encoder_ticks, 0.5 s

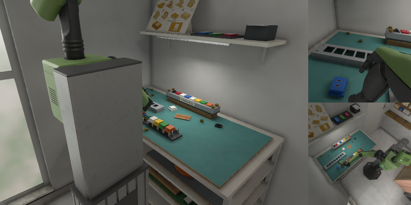R joints 13 43 88 -80 106, 525 -554 917, 47 -10 -87, -15 -99 3, 38, tips 15 11 124, 15 83 126, 6 44 74, -10 40 66. Torso joints 736. Base. Camera -594 292 1483, 63 -66 -40, -72 -69 1
2193,2537,3046,1137,3252,38,15,11,124,15,83,126,6,44,74,-10,40,66,736,0,0,2048

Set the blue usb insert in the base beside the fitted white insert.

2299,2501,2914,1166,3089,38,14,10,124,15,83,126,6,44,74,-10,40,66,736,0,0,2048
